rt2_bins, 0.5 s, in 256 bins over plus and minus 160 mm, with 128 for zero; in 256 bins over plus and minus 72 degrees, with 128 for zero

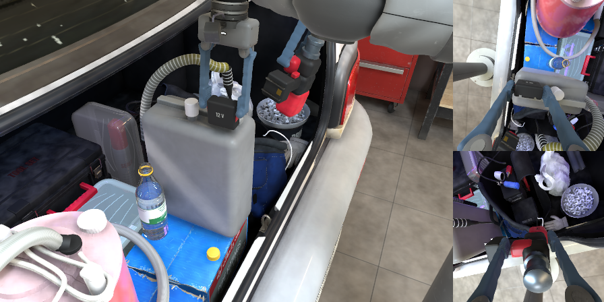R 451 -367 495, 34 3 -94, -41 -90 -17, 86. L 570 -54 527, 4 15 -99, 96 -26 0, 63. Camera 440 584 922, 15 -77 -62, -98 -19 0

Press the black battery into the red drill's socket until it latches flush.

0 127 128 128 128 128 128 111 128 127 121 128 128 127 94
